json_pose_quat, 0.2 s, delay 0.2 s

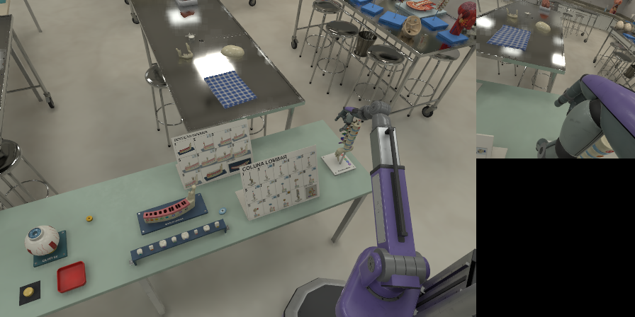R 501 -532 375, 28 25 -93, 66 -75 -1, 35, tips 15 11 122, 15 84 123, 6 36 87, -8 32 78, -18 32 70. Base. Camera 297 662 1390, 35 -54 -76, -82 -58 3
{"arm": {"position": [0.501, -0.532, 0.375], "rotation": [0.071, -0.919, -0.343, -0.179], "gripper": 0.035, "thumb": [0.015, 0.011, 0.122], "index": [0.015, 0.084, 0.123], "middle": [0.006, 0.036, 0.087], "ring": [-0.008, 0.032, 0.078], "little": [-0.018, 0.032, 0.070]}, "base": [0.000, 0.000, 0.000]}

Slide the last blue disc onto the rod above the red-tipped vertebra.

{"arm": {"position": [0.556, -0.433, 0.361], "rotation": [0.069, -0.911, -0.379, -0.150], "index": [0.015, 0.084, 0.122], "middle": [0.006, 0.037, 0.086], "ring": [-0.009, 0.031, 0.078]}}
